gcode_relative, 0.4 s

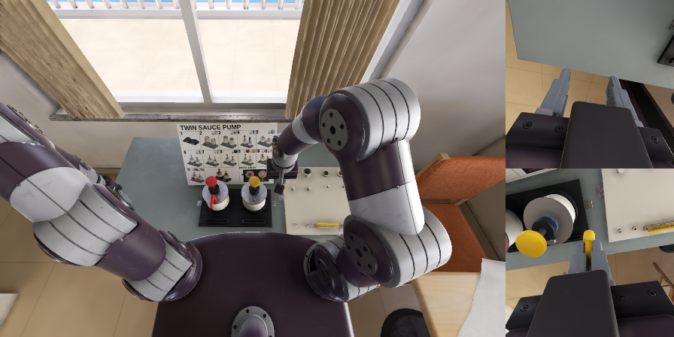R 345 -91 235, 2 -2 -100, 0 -100 2, 10. L 274 467 214, -1 -1 -100, 2 -100 1, 54. Base. Head 0 58. Camera 10 2 869, 53 0 -85, 0 -100 0

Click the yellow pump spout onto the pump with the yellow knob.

T1 G91 G1 X-21.1 Y62.1 Z28.5 A-0.2 B0.5 C-0.1 S0.0
T2 G91 G1 X-0.3 Y0.3 Z0.0
